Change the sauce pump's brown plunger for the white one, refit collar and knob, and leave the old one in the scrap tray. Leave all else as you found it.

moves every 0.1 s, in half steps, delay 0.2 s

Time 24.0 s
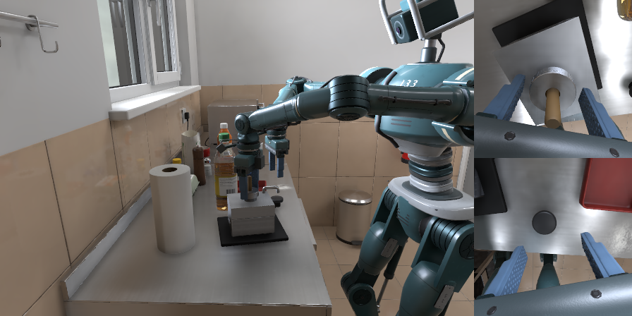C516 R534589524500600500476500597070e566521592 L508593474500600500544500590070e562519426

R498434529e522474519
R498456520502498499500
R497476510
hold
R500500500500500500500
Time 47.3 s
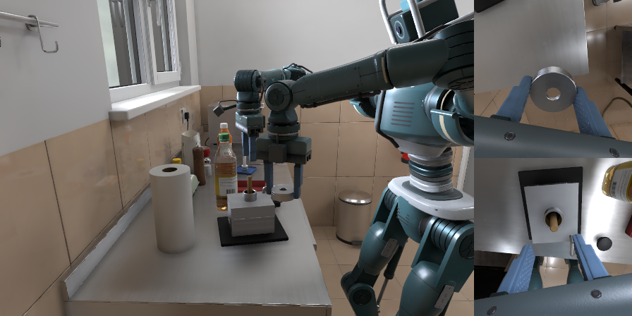C516 R509565474500600500472500596050e550512537 L526570414500600501588500453053e589499376

L500500500
hold
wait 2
R498498499
hold
hold
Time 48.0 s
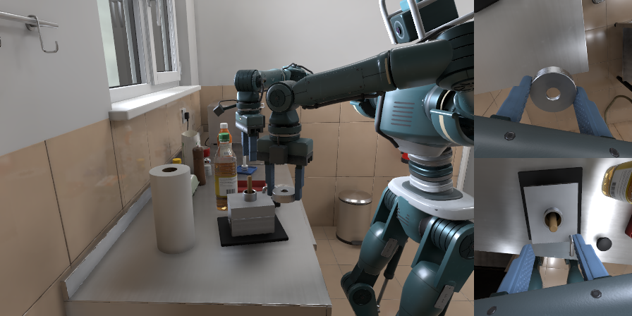C516 R508565475500600500472500596050e550512537 L526570414500600500588500452053e589499376

hold
R499518502500498500484
R500540500
R500560500
R500568500
R500562500
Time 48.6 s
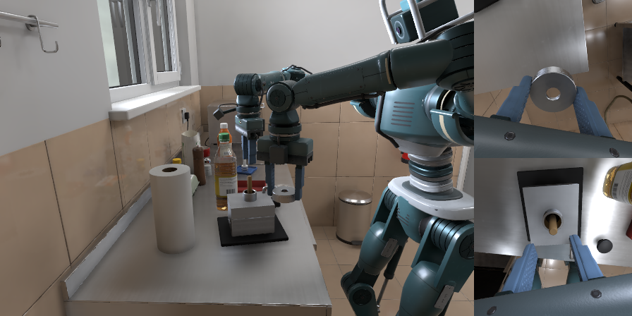C516 R508571475500600500471500596034e549516537 L526570414500600500588500452053e589499376

R500552500
R500540500
R500532500
R500520500
hold
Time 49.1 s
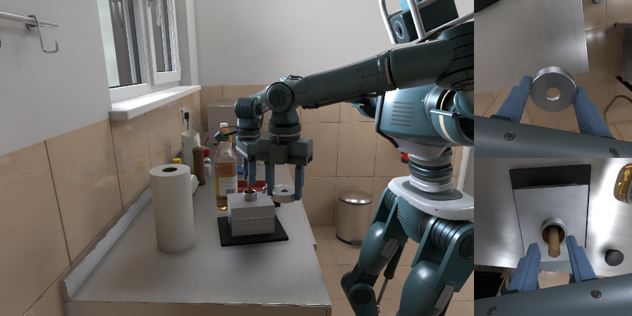C516 R508585475500600500471500596034e548523537 L526570414500600500588500452053e589499376

hold
hold
R500498500500500500466
hold
hold
hold
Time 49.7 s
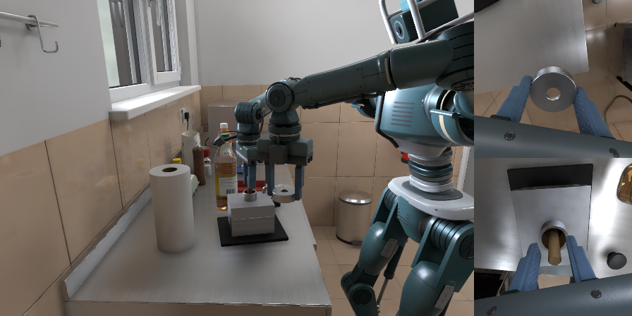C516 R508587475500600500471500596024e548523537 L526570414500600500588500452053e589499376

hold
hold
R500488500
R500466500
R500442500
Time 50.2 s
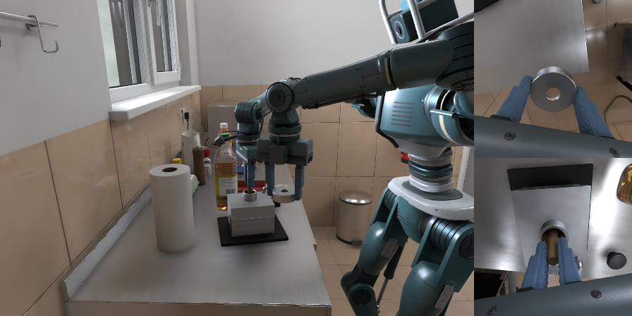C516 R508586475500600500471500596013e548523537 L526570414500600500588500452053e589499376

R502428501
R502422507
R506428516500502500500
R514444539500504500500e506462545
R528472570500506500500
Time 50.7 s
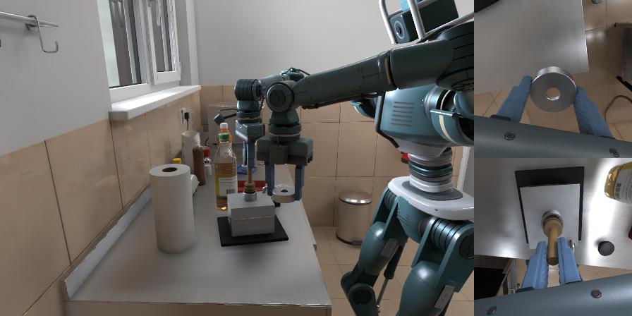C516 R509567476500600500472500596013e549514539 L526570414500600501588500452053e589499376

R536492592500506500500
R538498598501508498500
R536502600501508498500
R530504600500508500500
R521506602500508500500
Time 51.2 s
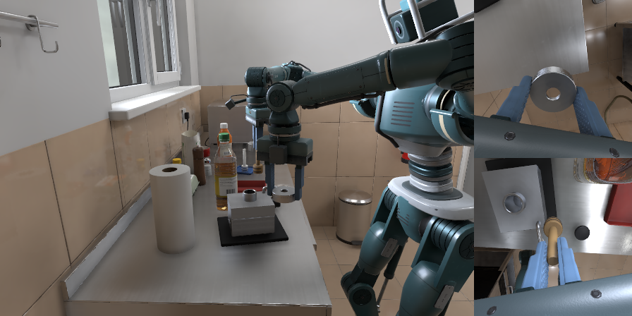C516 R518564500500600500478500598013e554510566 L526570414500600501588500452053e589499376

R514510604501508498500
R503514605501508498500e543510577
R493518604501508498500e545508569
R485522602500508500500
R481530596500508500500
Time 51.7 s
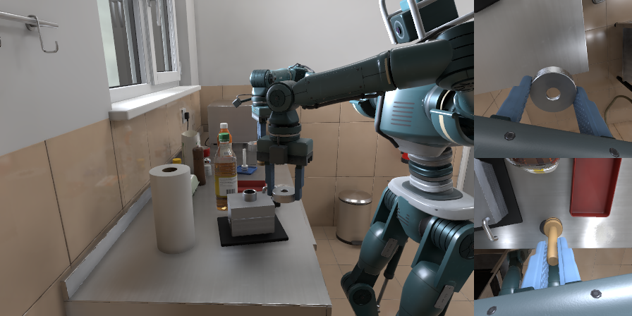C516 R521567528500600499486501599013e565513589 L526570414500600501588500452053e589500376

R480548584502508501500
R483568568502508501500
R489570545500508500500
R496558522500506500500
R498538508
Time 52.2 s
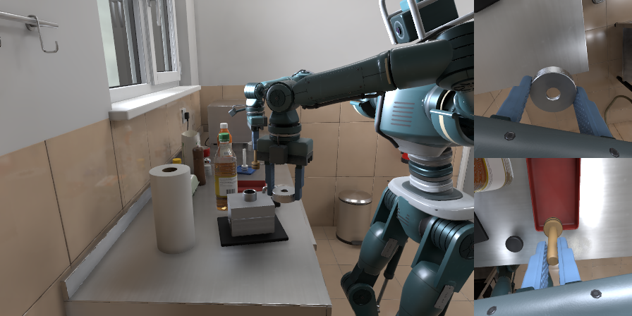C516 R517581549500600500493500600013e573520599 L526570414500600500588500452053e589499376

hold
hold
hold
hold
R494518500
R489538501
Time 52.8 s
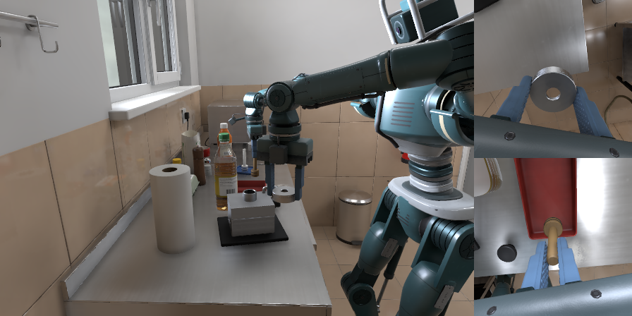C516 R516586550500600500494500600013e573522599 L526570414500600500588500452053e589499376

R489554503
R489560501
R494552500e491514493
R498534499e493506494
R502524501
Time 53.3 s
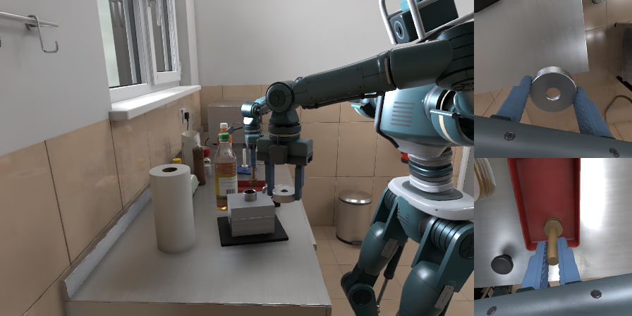C516 R514599551500600500495500600013e570527597 L526570414500600500588500452053e589499376

R502520501
R500512500
hold
hold
R500504500500500500532
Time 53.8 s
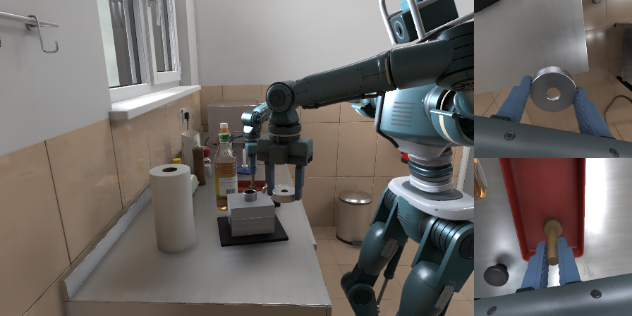C516 R514604551500600500495500600013e570528596 L526569414500600500588500452053e589499376

hold
hold
hold
hold
hold
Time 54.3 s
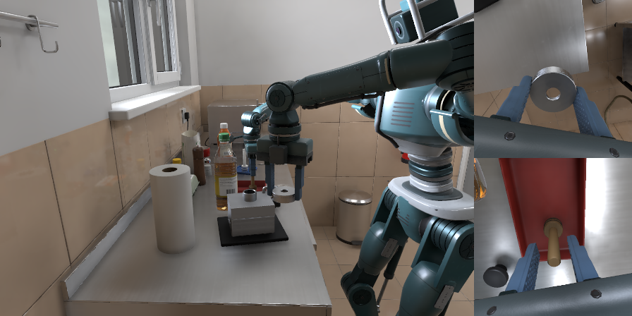C516 R514604551500600500494500600045e569528596 L526570414500600500588500452053e589499376

R500496500
R499476502500504500500
R500454508500506500507
R498436529500512500500
R495430553500518500500
